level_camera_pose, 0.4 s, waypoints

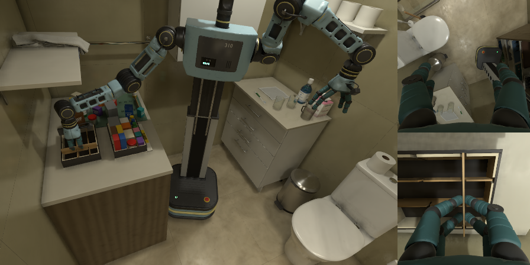R -505 793 753, 0 100 1, 44 1 -90, 0, tips 19 -7 131, 19 7 131, -19 7 131, -19 -7 131. L 597 404 740, 0 100 0, -100 0 1, 112, tips 19 66 131, 19 -66 131, -19 -66 131, -19 66 131. Base. Camera 863, 8 64 77, 99 -13 0
R374698438500600501544501410000t500500500i500500500m500500500r500500500 L649601435500600500400500501112t500500500i500500500m500500500r500500500 B500500500

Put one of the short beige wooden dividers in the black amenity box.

R374705438t500506498i500491496m500491496r500509496
